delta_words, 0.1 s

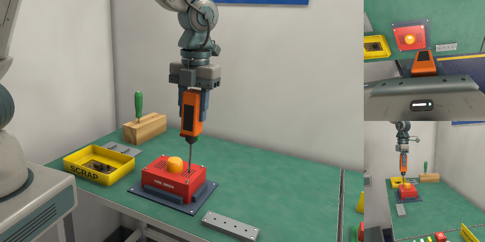R 34 230 660, 0 100 0, 87 0 -49, 42. Base. Camera 486, 1 35 94, 100 -4 0

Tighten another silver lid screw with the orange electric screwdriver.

R left 1 down 2 close 10 B500500500
